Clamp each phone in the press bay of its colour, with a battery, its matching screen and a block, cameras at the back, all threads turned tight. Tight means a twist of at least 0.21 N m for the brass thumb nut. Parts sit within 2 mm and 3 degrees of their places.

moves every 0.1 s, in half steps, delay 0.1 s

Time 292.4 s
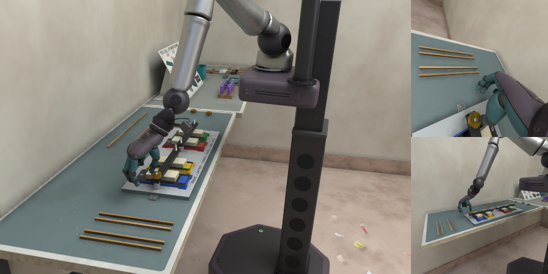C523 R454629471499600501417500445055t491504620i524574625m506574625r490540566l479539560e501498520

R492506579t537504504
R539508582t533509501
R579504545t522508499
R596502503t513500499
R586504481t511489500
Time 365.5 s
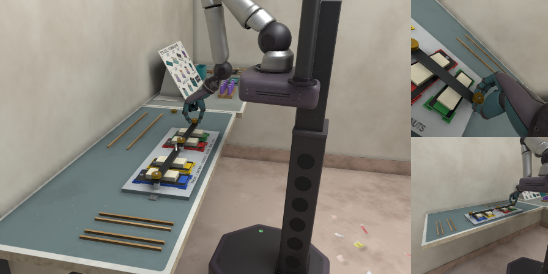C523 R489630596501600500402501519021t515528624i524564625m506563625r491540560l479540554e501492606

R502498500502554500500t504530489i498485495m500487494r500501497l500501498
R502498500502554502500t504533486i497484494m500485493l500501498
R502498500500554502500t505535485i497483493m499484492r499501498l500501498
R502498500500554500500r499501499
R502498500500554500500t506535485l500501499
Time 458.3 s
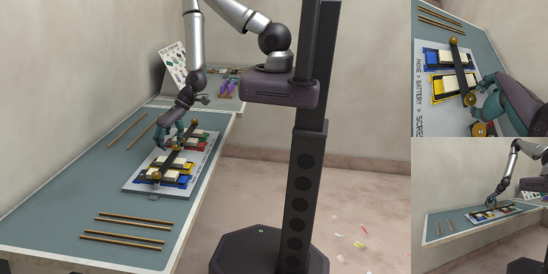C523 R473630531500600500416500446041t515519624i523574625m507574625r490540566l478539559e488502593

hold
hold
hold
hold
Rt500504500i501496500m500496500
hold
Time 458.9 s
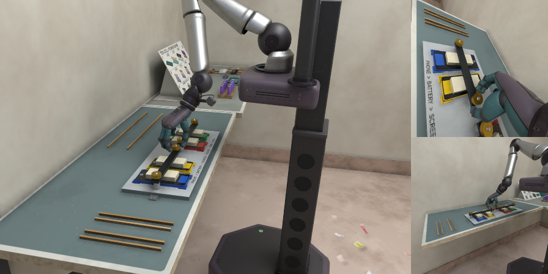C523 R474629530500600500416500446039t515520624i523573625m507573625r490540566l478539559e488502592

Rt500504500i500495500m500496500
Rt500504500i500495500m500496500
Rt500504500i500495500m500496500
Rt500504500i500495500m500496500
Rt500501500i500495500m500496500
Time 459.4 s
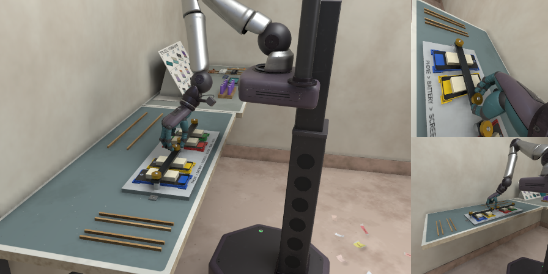C523 R474629530500600500416500446026t515525624i524565625m506566625r490540566l478539559e488502592

Rt500499500i500495500m500496500
Rt500502500i500499500m499500500
Rt501516496i499494498m500495498r500500498l501500499
Rt503529490i498488495m499490495r500500497l501500497
R502500502t504535485i497483493m499485493r500500497
R502500500500502500500t504533486r500500497l501500497
R500498500500516500500t504533487i497482494m500485494r500500497
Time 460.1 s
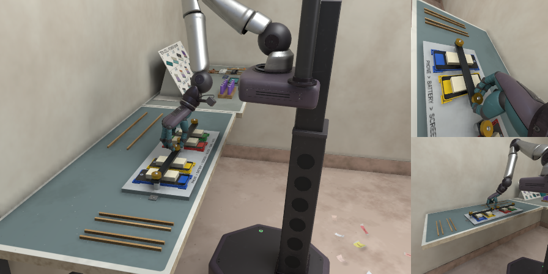C523 R475630530500600500416500446020t514528624i524563625m505564624r490540563l479539556e488503592

R500498500500532500500r500500497l501501498e488508482
R500498500500546500500r500500497l500500498
R500500500500552500500
R500500502500554500500t508534486r500501497l500500498
R500498502500554502500
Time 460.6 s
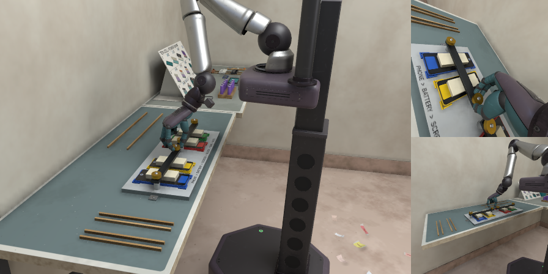C523 R475630529500600500406500467020t510528624i525561625m506564625r490540559l479539553e485505587

R500498502500556502500t512534486i496485494l500501499
R500498502502554502500
R500498502502546500500t513534486m499484493r500501499l500501499
R500498502500534500500e490514482
R502498502500498500500t515534486r499501499l500501499
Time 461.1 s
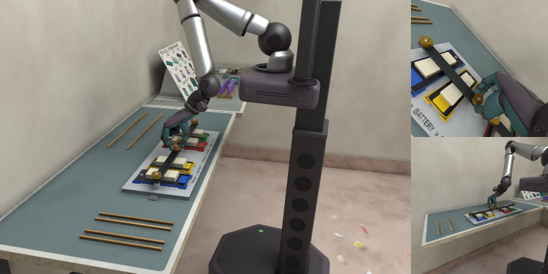C523 R474630529500600500400500500020t509528624i524561625m506564625r490541557l478541551e482507581

hold
Rt516535486i497485494r500502499
hold
Rt516535485i497484493
Rt514531488i497485494m499485493
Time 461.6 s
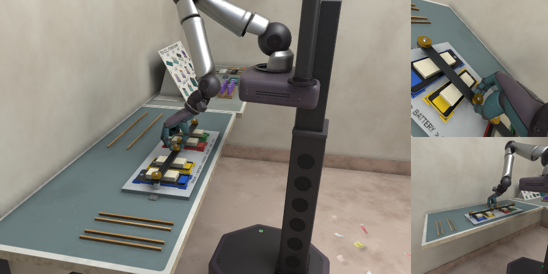C523 R474630529500600500400500496020t511528624i524562625m506564625r490543556l478542551e482507582

Rt506515496i498493498m500493497
Rt499500500i500501500m500501500
Rt499498500i500503500m500502500
Rt500496500i500504500m500504500
Rt503493500i500509500m500509500r500498503l500499501
Rt504494500m500506500r500499503l501498505
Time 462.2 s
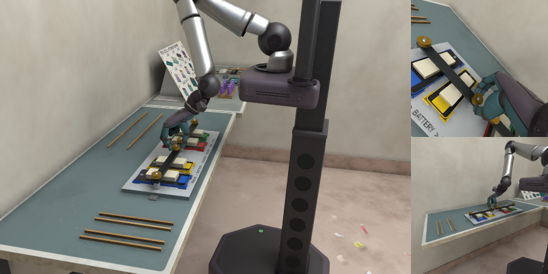C523 R474629529500600500400500496031t510523624i524567625m506570625r490543556l478541551e482507582

Rt504498500r500498506l500499504
Rr500499504l501498504
R502500502500480500500l500499504
R500500502500452500500t501501500i499500500r500500502l501500504
R501500504500426502500
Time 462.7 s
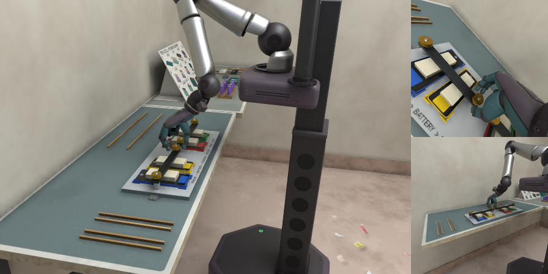C523 R474630529500600500400500492037t514520624i524573625m506573625r490541562l478539557e482507582

R503500504500412502500r500500502
R505500505500426500500r500500502l500500501
R505500503500452500500
Rr500499502
hold
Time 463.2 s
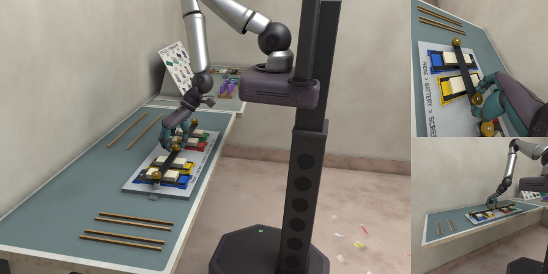C523 R474630530500600500415500448037t515521624i523573625m506573625r490541565l479539560e487503591

R502498502
hold
Rt500502500i500498500m500498500
Rt500504500i500496500m500496500
Rt500504500i500496500m500496500
Rt500504500i500496500m500496500
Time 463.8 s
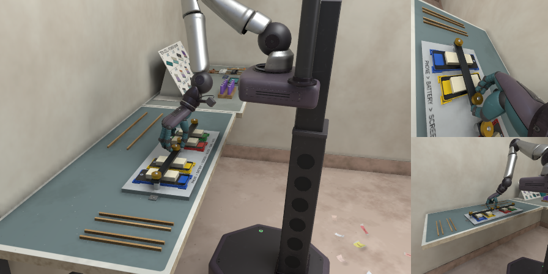C523 R474630530500600500415500447031t515524624i523570625m506570625r491540566l479539560e487503591

Rt500503500i500496500m500496500
Rt500503500i500496500m501496500
Rt500498500i500496500m501496500
Ri500495500m501500500
Rt501510498i500497499m499496499r500500499l500500499
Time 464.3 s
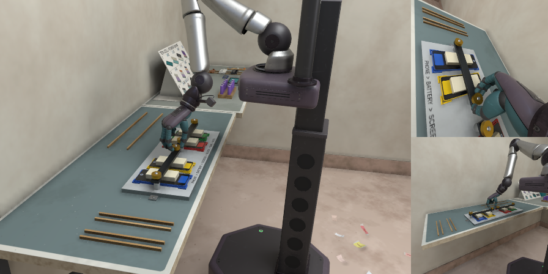C523 R474630530500600500415500447026t515524624i524564626m507565625r491540566l479539560e487503591

Rt502523494i499491497m499490496r500500497l500500497
Rt502526492i498490496m499489495
R502498502500508500500i498488496m500488495r500500497l501500497
R500498502500520500500t502525492m500487495r500500497
R500498502500532500500i498488496l501501498e490508482
R500498502500538500500t503527491i498487496r499500497l500501498
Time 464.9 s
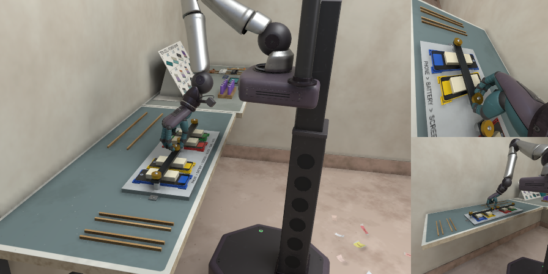C523 R474630530500600500412500452021t514528624i524563625m507565625r491540561l479539556e486503590

R500498502500542502500t505530488i498486495m499484493l500500498
R500498502500542502500t507534486i497485494m498482492r500501497l500500498
R500498502500542502500l500501498
R498498502500542500500t510533486r500501498l500501498
R499498504500538500500r500501498
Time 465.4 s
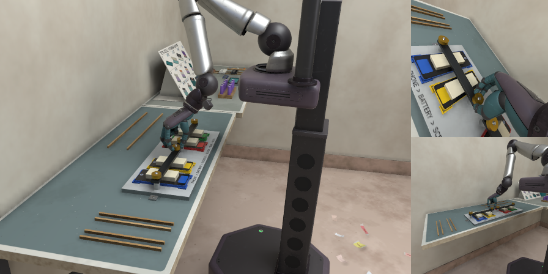C523 R475630529500600500403500477019t509529624i524561625m505564625r490541558l479541552e484505584

R499498504500530500500
R500498502500522500500t514533486i497484494r499501499l500501499
R500498502500518500500
R500498502500516500500
R500498502500516502500
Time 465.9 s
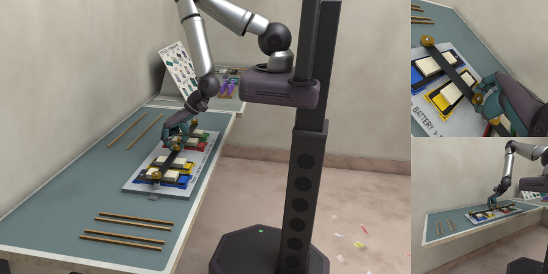C523 R474630530500600500400500494018t509529623i525562625m505563625r490542556l478542551e482507582

R500498500500516502500t515533486m501485493r500501500e493510495
R500498500500516500500
R500498500500516500500t517534486
R502498500500514500500
R502498500500514500500
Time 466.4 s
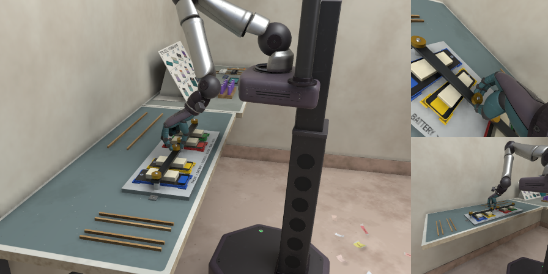C523 R474630530500600500400500504018t508529624i525561625m507563625r490543556l478542551e481508581

R502498500500514500500t518534485i496484494
R502498502500500500500
Rt519535484m498484492
hold
Rt520535484
